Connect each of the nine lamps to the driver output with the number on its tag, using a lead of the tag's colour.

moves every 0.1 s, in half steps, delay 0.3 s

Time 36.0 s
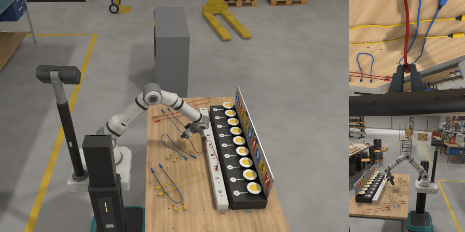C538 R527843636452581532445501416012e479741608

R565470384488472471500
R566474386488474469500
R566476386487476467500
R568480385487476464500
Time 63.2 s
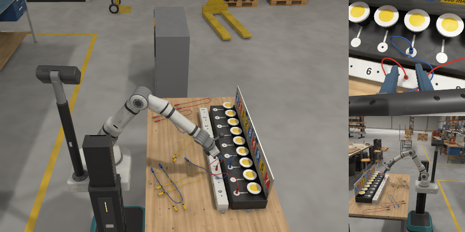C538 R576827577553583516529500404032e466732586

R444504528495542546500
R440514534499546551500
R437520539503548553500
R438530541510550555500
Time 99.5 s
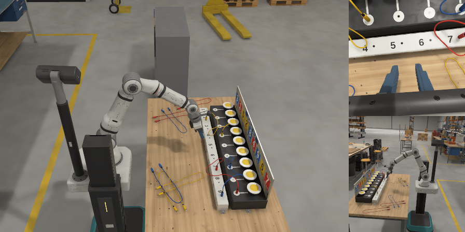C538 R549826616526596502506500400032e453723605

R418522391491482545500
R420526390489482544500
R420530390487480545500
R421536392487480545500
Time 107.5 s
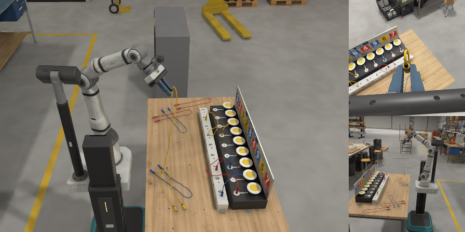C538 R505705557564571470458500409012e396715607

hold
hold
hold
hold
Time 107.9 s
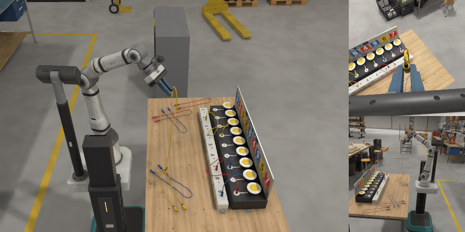C538 R505705557564571470458500409012e396715607

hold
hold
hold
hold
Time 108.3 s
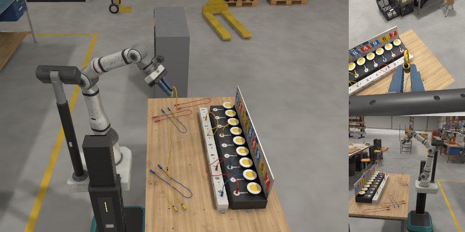C538 R505705557564571470458500409012e396715607

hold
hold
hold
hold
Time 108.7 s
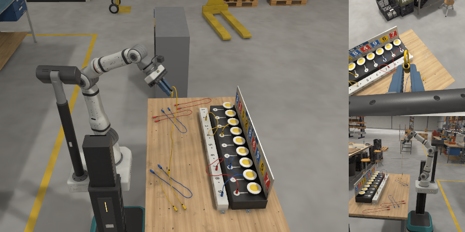C538 R505705557564571470458500409012e396715607

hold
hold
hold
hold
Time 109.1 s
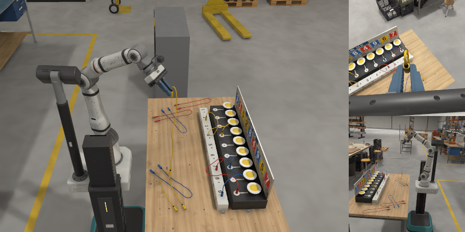C538 R505705557564571470458500409012e396715607

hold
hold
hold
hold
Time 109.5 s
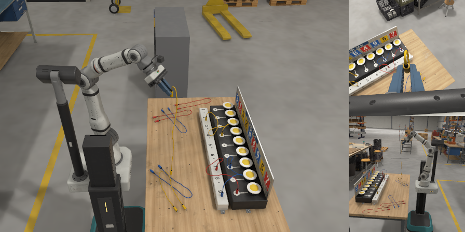C538 R505705557564571470458500409012e396715607

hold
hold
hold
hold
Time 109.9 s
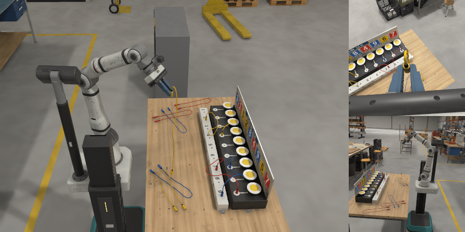C538 R505705557564571470458500409012e396715607

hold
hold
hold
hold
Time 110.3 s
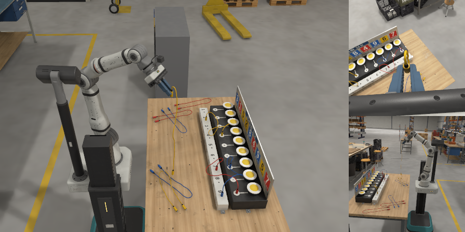C538 R505705557564571470458500409012e396715607

R499502506
R500510533499496498500
R502518564499494498500
R502528594500490500500
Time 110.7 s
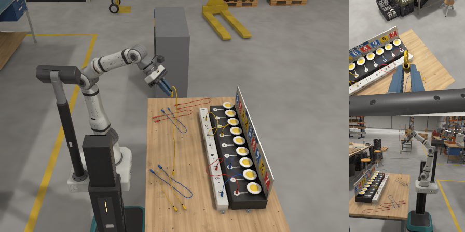C538 R505705557564571470458500409012e396715607

R504538610501486502500
R511548618503482500500
R515554620502478499500
R525564614500474500500
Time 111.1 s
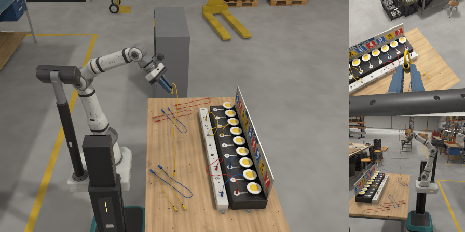C538 R506710571566570473463499407012e390716606

R537578603501472502500
R555592574501470502500
R567602544503470500500
R577604508502472499500
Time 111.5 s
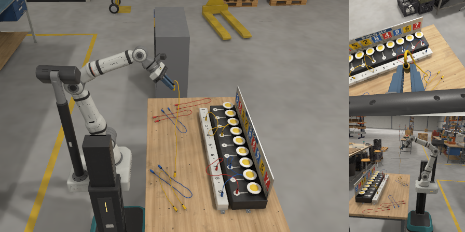C538 R510724598569570485480499402012e383717598

R581602483500474500500
R582600462500478500500
R580596450500480500500
R580592443500482500500
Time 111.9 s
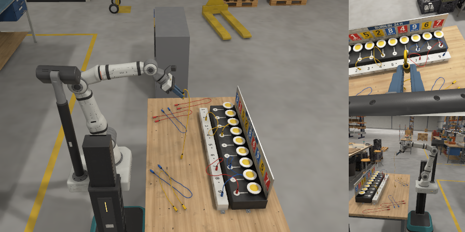C538 R525744602571571500500500400012e390715600

R578588440500484500500
R578588437500486500500
R577586436500488500500
R574586435500488500500
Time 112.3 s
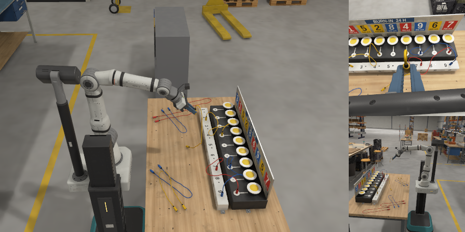C538 R542764591570571509513500401012e408713601

R573586434499490498500
R573586434499490498500
R572588437499492498500
R572590439
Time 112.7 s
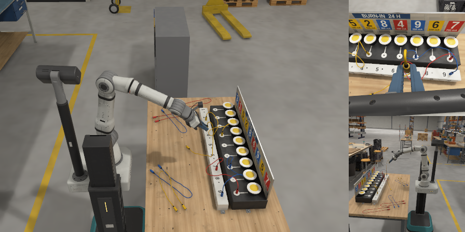C538 R555780580569571515521501402012e424714597

R572594442
R570598446500500500500
R567602453
R565606460
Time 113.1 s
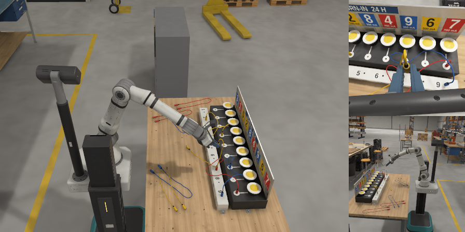C538 R572801565569571518525500403012e451723585

R560608466
R551606478
R544596489
R533580497
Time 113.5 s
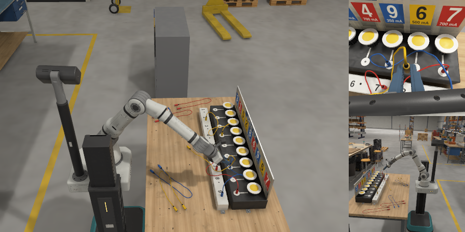C538 R584821557568571518525500403012e465733578

R522562503
R511534501
hold
hold
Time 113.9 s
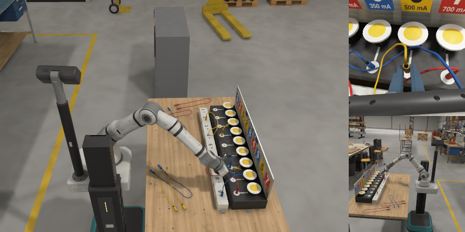C538 R593841555568571518525500403012e480747573

hold
R501506502500500497500
R501510502
R500512500
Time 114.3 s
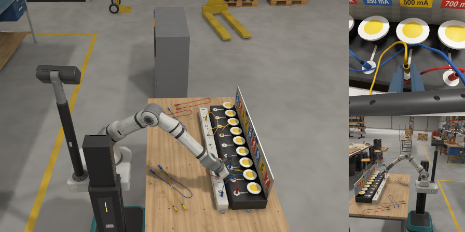C538 R593843555568571518525500403012e481748573

R500512500502500499500
R500514500
R500514500
R500512500
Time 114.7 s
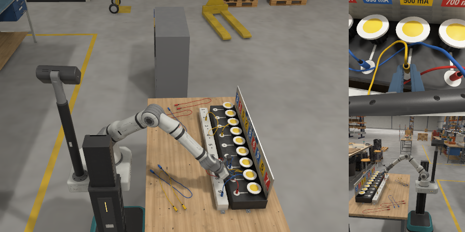C538 R593844555569570518525500403012e481749572

R498514501
R498514501
hold
hold
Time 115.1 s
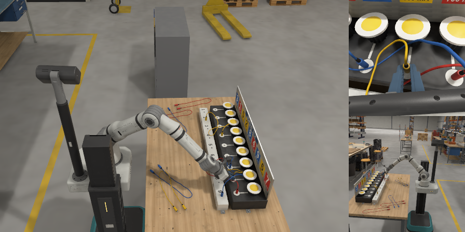C538 R593846555570569518525500403012e482750572

R501516502
R501522502
R501530502
R501538502
R501536502
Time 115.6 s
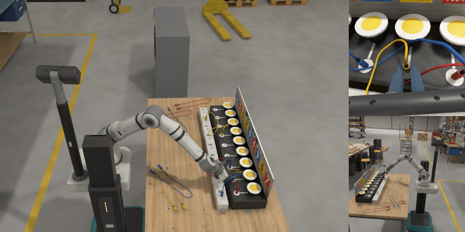C538 R593847555571568518525500403012e482750571

R498528501
R498518501
R498506501
R498500501
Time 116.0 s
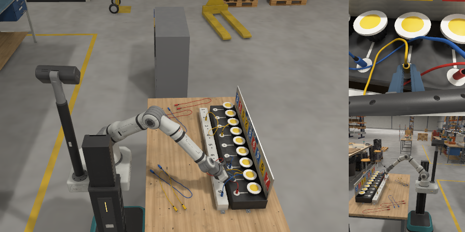C538 R593848555572567518525500403012e483751571

R498494501
hold
hold
R498498501
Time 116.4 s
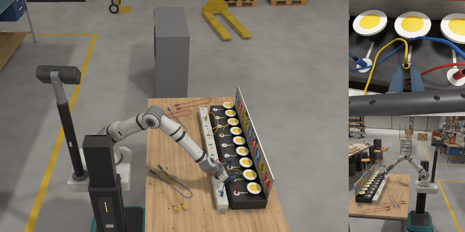C538 R593848555570569518525500403012e483751572

hold
hold
hold
hold
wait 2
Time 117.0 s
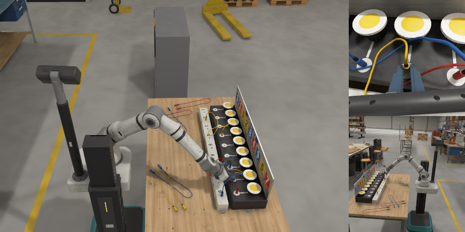C538 R594848555570569518525500403012e483750572

hold
R500500500500500500510
R500500500500500500506
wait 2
R498500501500500500514
R494494499
R486484498
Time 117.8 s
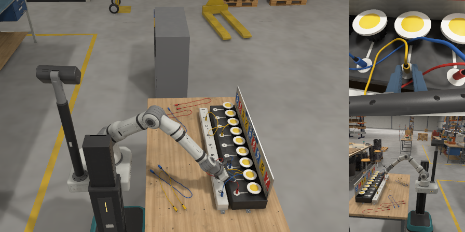C538 R594848555570569518525500403018e483751572

R475470494
R467458493
R460444498500502503500
R456430509498504507500
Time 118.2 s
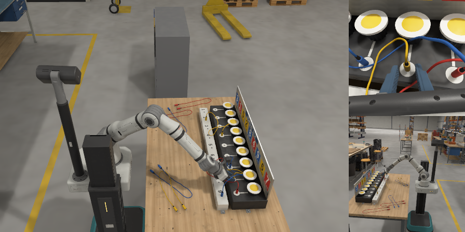C538 R591845554570569518525500403032e480748572

R456432521497510512500
R459450532497516520500
R465470540497518522500
R468480540496518524500
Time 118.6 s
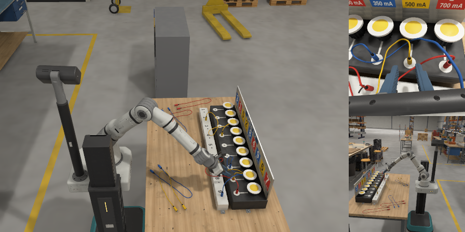C538 R583833555568571516523500403032e473740574

R467486543497520525500
R468488547498522527500
R464492558500526530500
R458494570501530537500
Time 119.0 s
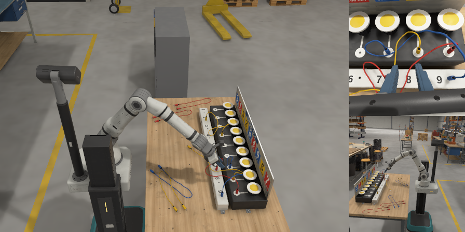C538 R576827563558582506511500401032e465732582

R449502585504536545500
R444510601506542551500
R441520614512546554500
R441528619517546555500
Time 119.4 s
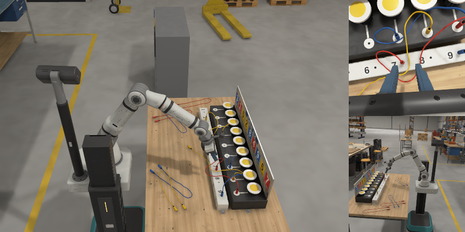C538 R568825576537593497492500400032e463729590

R442538621524546554500
R443546620529548554500
R445556618532546551500
R448566616537546547500
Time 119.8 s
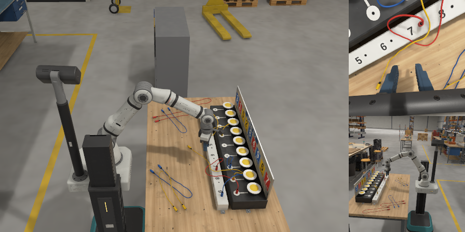C538 R556830599500600500461500408032e469732599

R454574604537542542500
R463578587536538533500
R473574564528530524500
R482566539519520515500
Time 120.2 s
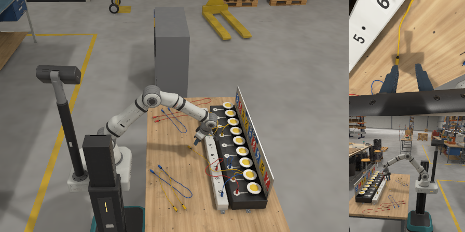C538 R543844625468590530431499428032e481743604

R490544520511510507500
R498522507
hold
R500500500
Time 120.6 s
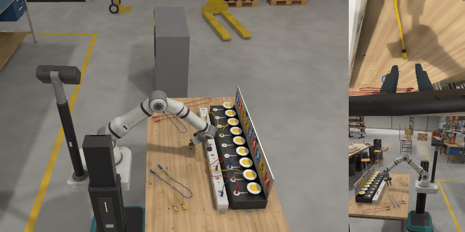C538 R539857634463580547421499439032e488750604

hold
R496510505
R492530516500502500500
R490542520
R489542521500502500500
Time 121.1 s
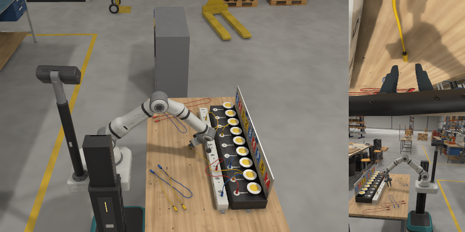C538 R539857635463580547421500439032e488750604

R491534517
R493526513
R495516506
hold
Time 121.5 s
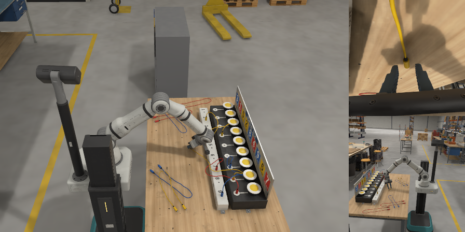C538 R537865639464580548420500440032e490754606

hold
R500500500502500499468
hold
hold
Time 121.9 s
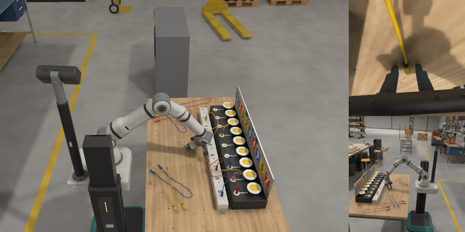C538 R536868640464580548420500440032e491755606

hold
hold
hold
hold
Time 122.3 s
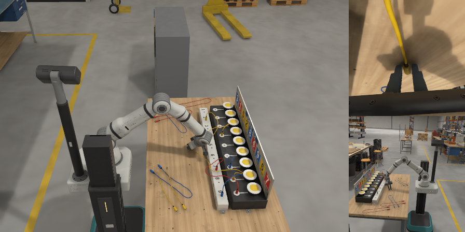C538 R536868640464580549420501440014e491754606

hold
R503466498497500500500
R507432492494498495500
R514406482481494485500
R521402471465490474500
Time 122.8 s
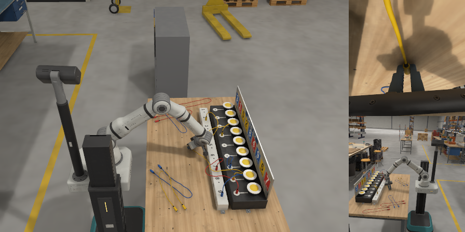C538 R536868640464580548420500440012e491754606

R533404462455488464500
R539414455451486460500
R544430449451486457500
R545442447452486454500
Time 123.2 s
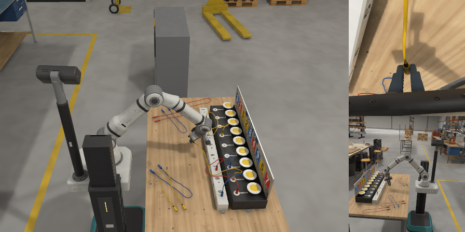C538 R541847634477593528424500436012e477739608

R546454445452486454500
R547462443453486453500
R550476444455486451500
R550484446456486450500
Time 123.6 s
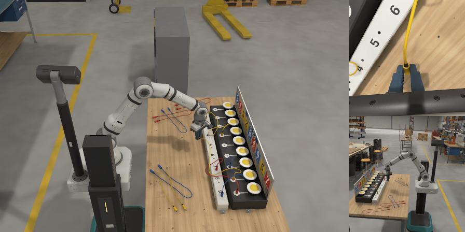C538 R550834623507600494430500428012e465730611

R546494452460486455500
R541504455467488460500
R538516461472488464500
R536524465476490466500
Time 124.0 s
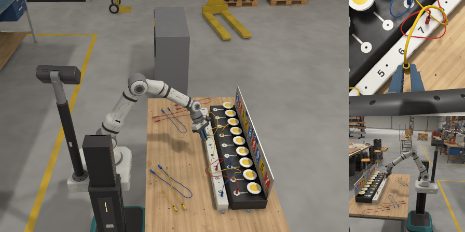C538 R559830614537588470437500423012e460728612

R532532470480492470500
R530538474484494477500
R526546478489496486500
R521548484
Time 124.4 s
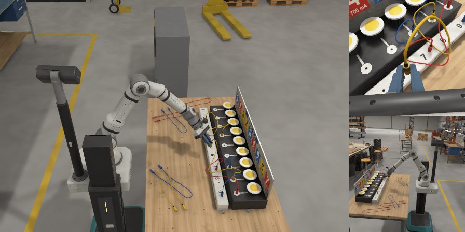C538 R566833606560569458443500418012e463729613

R513532490499498498500
R505512496
hold
hold
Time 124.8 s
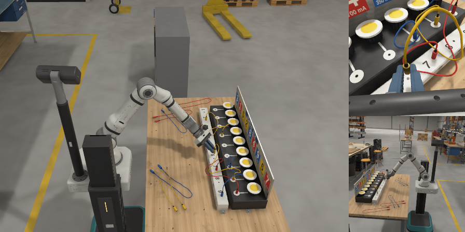C538 R571842601566560456445500417012e471735614

hold
R498516501
R500530503501500502500
R500534503
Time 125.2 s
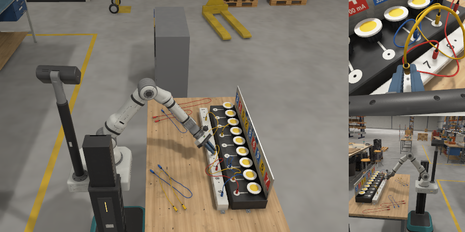C538 R572843601567560456445500416012e472736614

R500526503
R498516501
R500512500
R500514500
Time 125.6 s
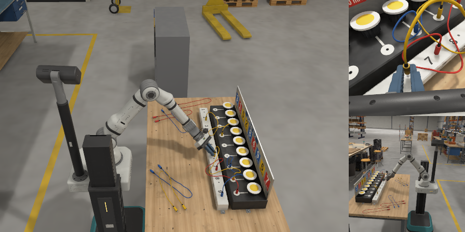C538 R571848602566561456445500416012e476739615

R500516500
R500520500
R500526500
R498532501
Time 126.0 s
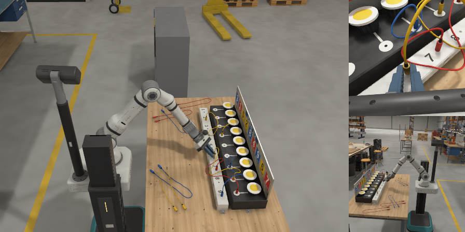C538 R571851602566561456445500416012e477740615

R501538502
R501534502
R500528503
R500518503
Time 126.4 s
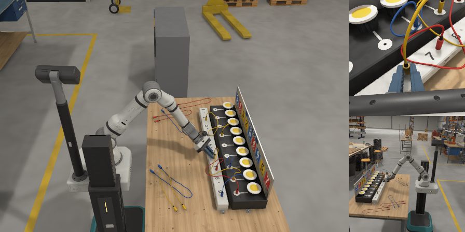C538 R571853601567559455445500417012e479742616

R500506503
R500498503
R500494503
hold
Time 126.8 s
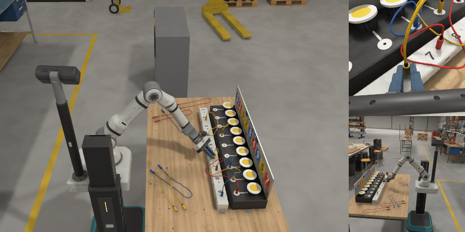C538 R571853602567559455445500417012e479742616

hold
R498498501500500500500
hold
hold
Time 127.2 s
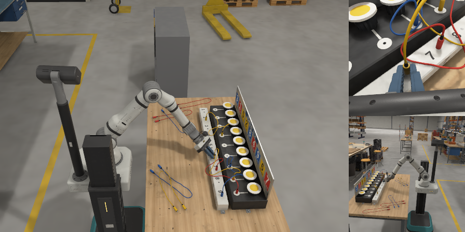C538 R571853601566561456445499417012e478741615

hold
R500500500
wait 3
R500500500500500500510
R500500500500500500506
hold
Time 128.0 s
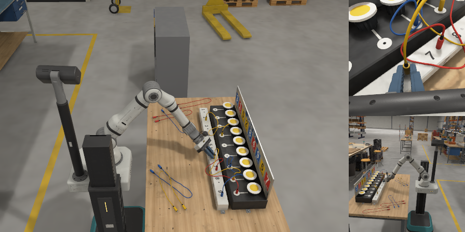C538 R571853601566561456445499417012e478741615

hold
R500500500500500500514
R495494504
R487486510
R477472516502500499500
